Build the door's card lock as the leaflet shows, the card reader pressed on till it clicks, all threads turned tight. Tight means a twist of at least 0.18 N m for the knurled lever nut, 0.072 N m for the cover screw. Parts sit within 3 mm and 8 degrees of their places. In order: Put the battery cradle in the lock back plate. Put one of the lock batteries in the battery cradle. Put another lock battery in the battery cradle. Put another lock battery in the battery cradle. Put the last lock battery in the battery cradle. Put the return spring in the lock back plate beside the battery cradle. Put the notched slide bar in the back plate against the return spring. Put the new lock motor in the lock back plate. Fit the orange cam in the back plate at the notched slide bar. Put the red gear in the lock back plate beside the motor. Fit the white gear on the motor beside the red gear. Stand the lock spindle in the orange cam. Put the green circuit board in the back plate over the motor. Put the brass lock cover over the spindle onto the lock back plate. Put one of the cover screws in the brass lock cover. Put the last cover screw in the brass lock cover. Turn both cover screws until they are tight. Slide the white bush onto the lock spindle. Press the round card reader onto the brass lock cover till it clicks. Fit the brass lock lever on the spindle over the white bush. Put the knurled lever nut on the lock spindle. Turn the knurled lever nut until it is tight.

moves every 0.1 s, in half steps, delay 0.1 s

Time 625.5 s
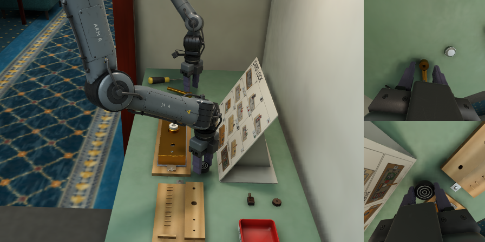C533 R518699496500600500434500425046e454604451 L512697629500600500430500429044e471569654

R447436543
R436448553
R425476561
R423500564
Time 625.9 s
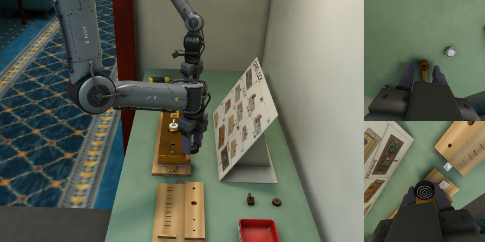C533 R505685507500600500433500425046e441605453 L512697629500600500430500429044e471569654

R438512552
R458514535
R479510516
hold
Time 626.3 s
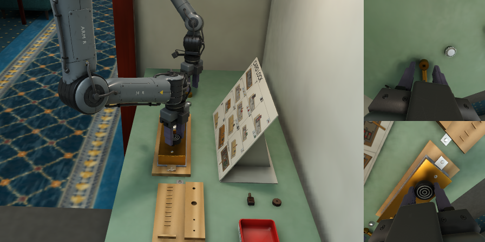C533 R493687516500600500434500425046e440605452 L512697629500600500430500429044e471569654

hold
hold
hold
R500504500
R502508501498500499500
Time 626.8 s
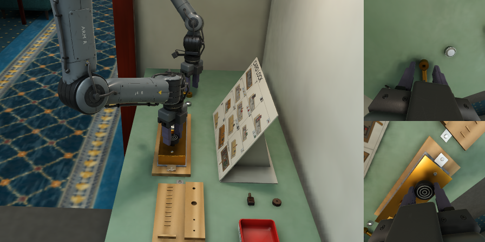C533 R493687517500600500433500425046e440605452 L512697629500600500430500429044e471569654

R503510499
R501510498
R498510499
R499510502
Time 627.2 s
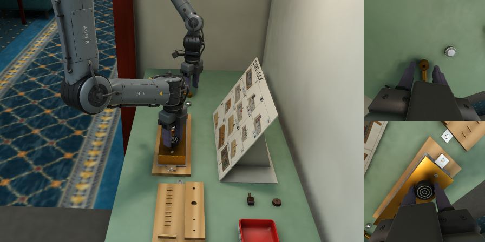C533 R493690517500600499433500425046e442605452 L512697629500600500430500429044e471569654

R500510500
R500510500
hold
hold
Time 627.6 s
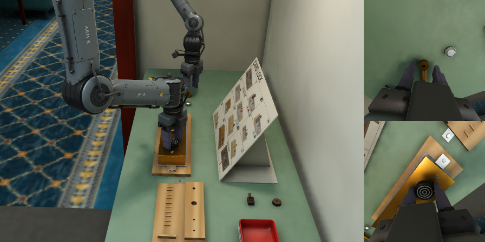C533 R493691517500600499434500425046e443605452 L512697628500600500430500429044e471569654

R500506500
R500510500
R500514500e513498496
R500516500
R498520499
R498524499
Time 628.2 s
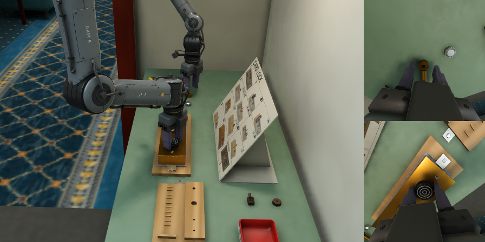C533 R493691517500600500434500425046e443605452 L512697628500600500430500429044e471569654

hold
hold
R500516500
R500508500
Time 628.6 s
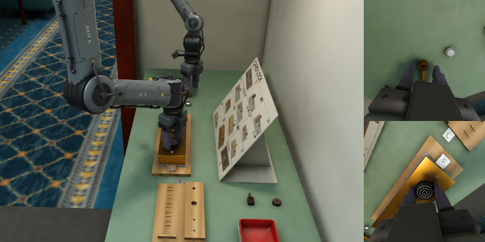C533 R493692517500600500434500425046e444605452 L512697628500600500430500429044e471569654

R500502500
R500496500
R500494500
hold
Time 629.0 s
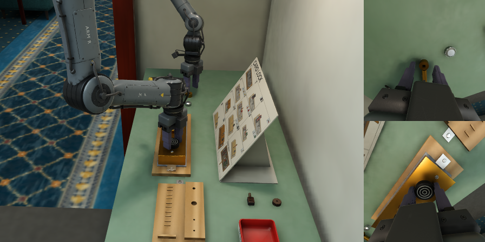C533 R493692517500600500434500425046e443605451 L512697629500600500430500429044e471569654

hold
R500500500500500500500
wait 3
R500500500500500500510 L496514503500496500500
R500500500500500500504 L492526507500492500500
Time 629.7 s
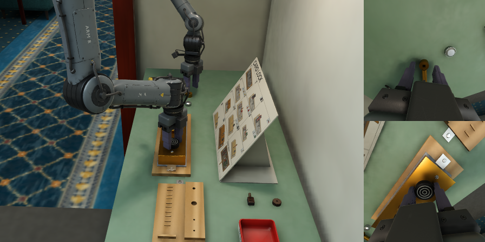C533 R493692517500600500434500425046e443605451 L512697629500600500430500429044e471569654

L491532504500492500500
L494532504
L499528502
L500522500
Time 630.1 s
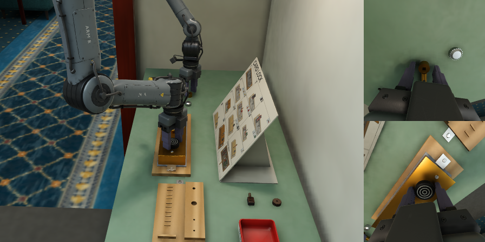C533 R493692517500600500434500425050e443605451 L510704630500600500433500426044e471573651

L500512500
hold
hold
L500500500500500500475
L500500500
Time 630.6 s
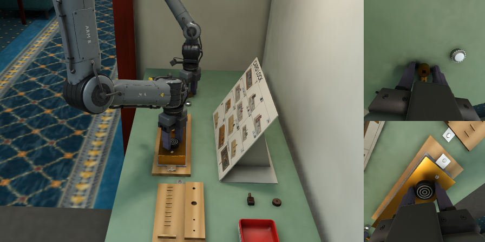C533 R493692517500600500434500425050e443605451 L510706630500600500433500426044e471575649

hold
hold
hold
hold
hold
L500500500500500500490
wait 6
R500476500 L499480497
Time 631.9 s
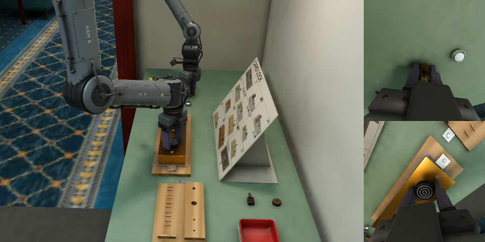C533 R493692517500600500434500425050e443605451 L510706630500600500433500426027e471575649

R496456494 L499460488500498500500
R482460469 L494456459500492500500
R467472436 L486462426500486500500
R457480416 L481468403500484500500
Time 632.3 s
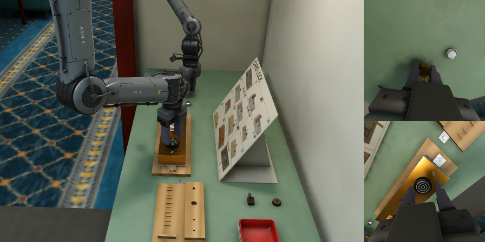C533 R492685514500600500434500425050e437605450 L510699626500600500435500424027e470572653

R455482415 L483470404500484500500
R457484416e446472439 L487470406500484500500e511516483
R455484415 L484470402499484502500e513520478
R457484416 L483470400499486502500e512526472
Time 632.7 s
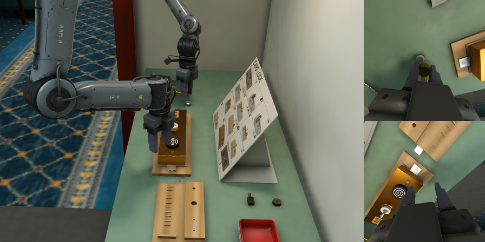C533 R482680496500600500434500425050e423600437 L506693605501600500445500416027e470574651

R459484421 L481470403500484500500e512528468
R467488436 L483470404500484500500
R477492457 L486470403500484500500
R490496479 L483470404499484502500
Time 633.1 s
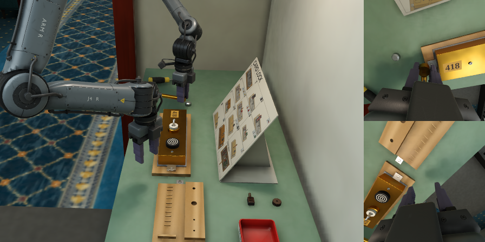C533 R473677479500600500434500425050e413591425 L502686583501600500456500410027e472580644

L480472405499484502500
L483470404502484501500
L484470402502484501500
L484474402500484500500e518534420
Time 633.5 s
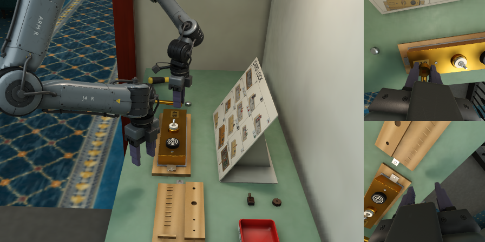C533 R471676477500600500434500425050e412590424 L498679562500600500467500406027e474589631

L483482409500484500500
R500500500 L489496428500488500500
L492508449499492502500
L494508477
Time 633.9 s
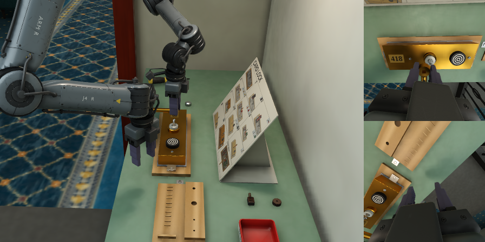C533 R472676476500600500434500425050e412590424 L494676543501600500477500403027e476596615

L496502494
hold
hold
L500500500
